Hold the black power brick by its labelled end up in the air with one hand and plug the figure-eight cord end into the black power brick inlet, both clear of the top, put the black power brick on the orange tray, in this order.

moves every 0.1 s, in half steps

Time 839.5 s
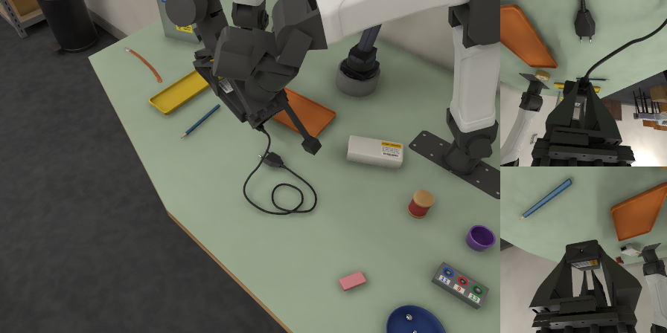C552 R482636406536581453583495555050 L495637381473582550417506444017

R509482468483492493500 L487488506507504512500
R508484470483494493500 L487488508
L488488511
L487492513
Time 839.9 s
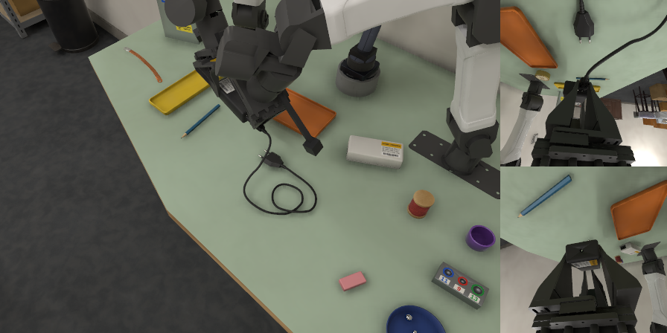C552 R482636406536580453583495555050 L496637380472582549417505444017

L486496514506504509500
L485496512
L483496511
L480496508
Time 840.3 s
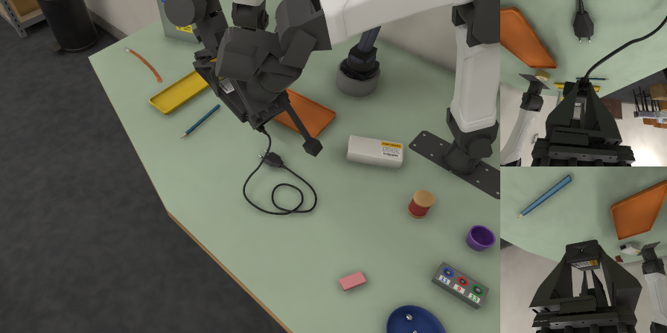C552 R482636406537580453583495555050 L496637380472582549417505444017

L478496507
L478492507
L478488507
L480486508
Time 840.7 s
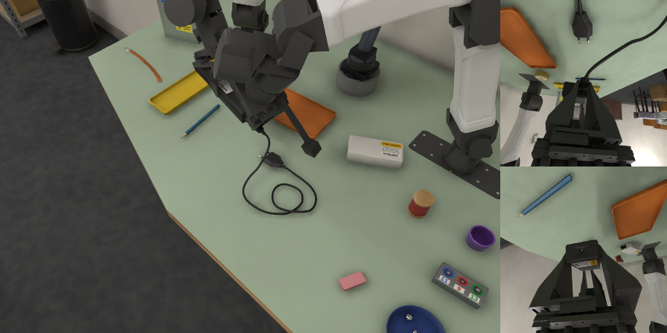C552 R481636405536580452583495555050 L495637379472582550417506444017

L482484512
L484484513
R511486473 L484484516507504512500
R515480467480492494500 L476484525510506514500
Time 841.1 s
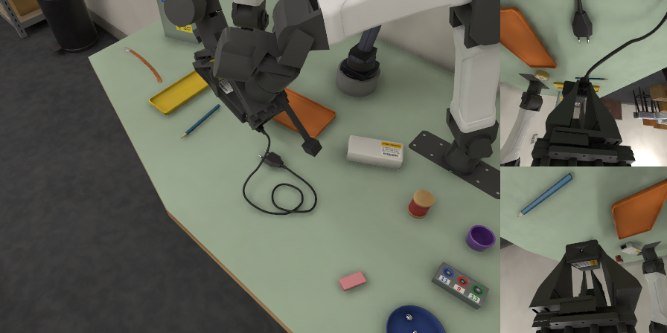C552 R482636405537580452583495555050 L495636379472582549417505444017

R519474457477490492500 L467482535515508517500
R522464445469486489500 L453476548519510522500
R526458436462484489500 L442472558523512530500
R527456431460484488500 L439470558
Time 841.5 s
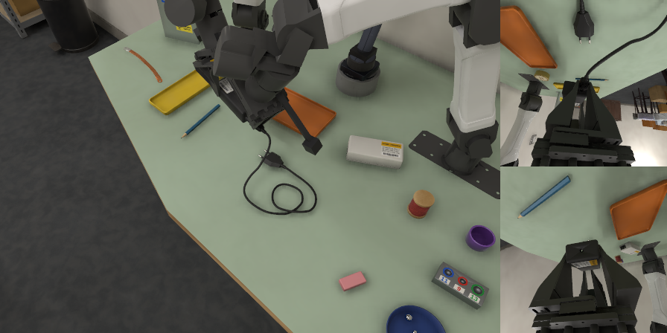C552 R482636406537580453583494555050 L495637381473583549417506444017

L440468554525514531500
L439466551
R524454427
R523456429 L442466548524514533500
R518462440465486491500 L455472535518510527500
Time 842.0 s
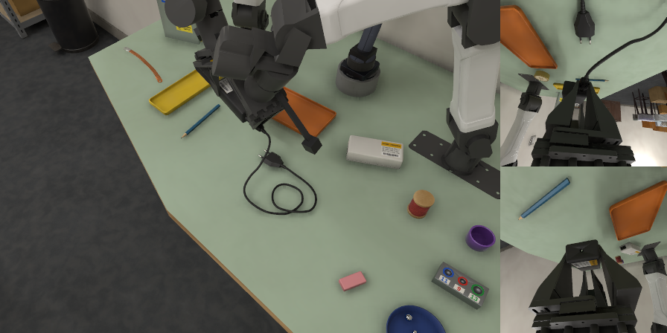C552 R482636406537580453583494555050 L495637381473583549418507444017

R512472453473490494500 L470478523514508522500
R508476462477492494500 L480482516511506517500
R505482467481492497500 L488486514508506513500
R506482470482494498500 L490486515
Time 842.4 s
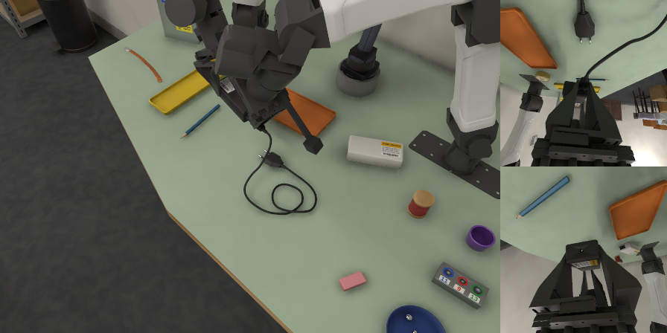C552 R482636406537580453583494555050 L496637380472583549417505444017

L489488517509504511500
L489492517
L487498516509504508500
L486500514
